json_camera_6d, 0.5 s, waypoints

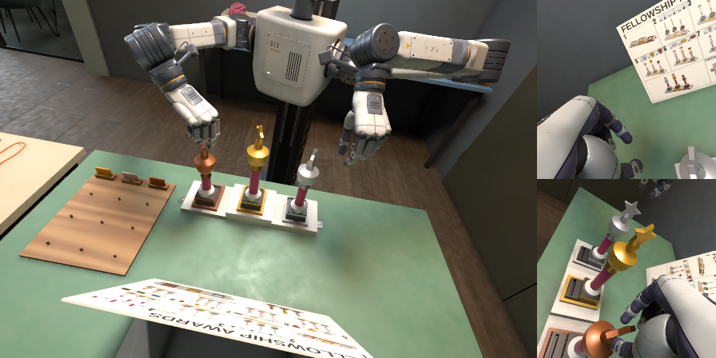R -158 -93 640, -11 71 70, 89 39 -25, 9, tips 15 29 124, 15 64 126, 6 43 74, -10 40 66, -21 39 60. L 173 -53 581, -20 69 69, -15 -72 68, 11, tips 15 -29 125, 16 -65 125, 7 -43 74, -10 -40 66, -21 -39 60. Base. Camera 1417, 12 -71 -69
{"right": {"position": [-0.158, -0.093, 0.640], "rotation": [0.448, -0.589, 0.672, 0.887, 0.387, -0.251], "gripper": 0.009, "thumb": [0.015, 0.029, 0.124], "index": [0.015, 0.064, 0.126], "middle": [0.006, 0.043, 0.074], "ring": [-0.010, 0.040, 0.066], "little": [-0.021, 0.039, 0.060]}, "left": {"position": [0.173, -0.053, 0.581], "rotation": [-0.968, -0.030, -0.248, -0.151, -0.720, 0.677], "gripper": 0.011, "thumb": [0.015, -0.029, 0.125], "index": [0.016, -0.065, 0.125], "middle": [0.007, -0.043, 0.074], "ring": [-0.010, -0.040, 0.066], "little": [-0.021, -0.039, 0.060]}, "base": [0.000, 0.000, 0.000]}

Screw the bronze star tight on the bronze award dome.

{"right": {"position": [-0.159, -0.091, 0.644], "rotation": [0.972, -0.061, 0.229, 0.204, 0.706, -0.678], "gripper": 0.000, "thumb": [0.018, 0.056, 0.114], "index": [0.021, 0.034, 0.114], "middle": [0.006, 0.043, 0.071], "ring": [-0.010, 0.040, 0.063], "little": [-0.021, 0.039, 0.057]}, "left": {"position": [0.172, -0.054, 0.581], "rotation": [-0.968, -0.030, -0.248, -0.151, -0.720, 0.677], "gripper": 0.010, "thumb": [0.015, -0.029, 0.125], "index": [0.016, -0.065, 0.125], "middle": [0.007, -0.044, 0.074], "ring": [-0.010, -0.040, 0.066], "little": [-0.021, -0.039, 0.060]}, "base": [0.000, 0.000, 0.000]}
